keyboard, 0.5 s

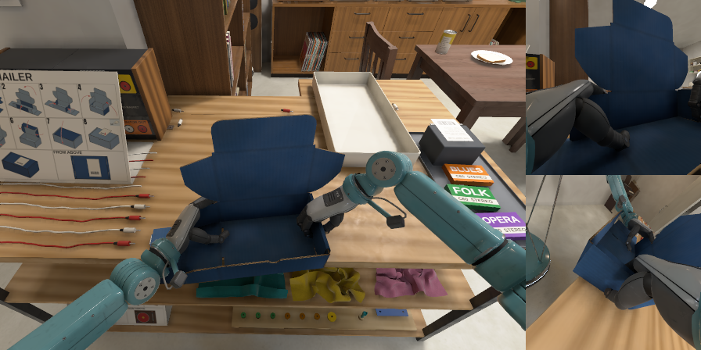R 130 533 332, 0 100 1, -100 0 -1, 4, tips 20 46 120, 21 64 124, 4 66 127. L -94 522 362, 76 50 41, 9 55 -83, 57, tips 16 -13 121, 20 -85 125, 4 -85 126. Base. Head 0 46. Camera 554, 0 72 70, 100 0 0

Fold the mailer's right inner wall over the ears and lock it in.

R> d1 r4 x4 thumb -5 -20 12 index 1 7 2 middle -1 5 1 L> z8 thumb 0 2 -1 index 1 1 1
